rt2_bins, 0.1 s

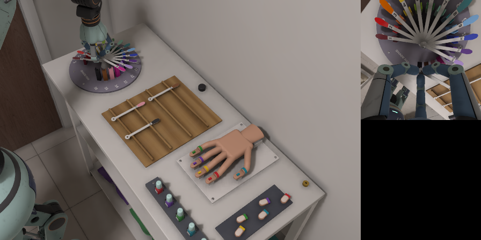R 450 270 892, 0 0 -100, 42 -91 0, 10, tips 0 -13 133, 11 6 133, -11 6 133. Base. Camera 78 -766 1829, 37 52 -77, 82 -57 0

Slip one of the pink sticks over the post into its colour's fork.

0 135 135 128 128 128 124 255 128 128 128 128 128 128 128 128 128 128 128 128
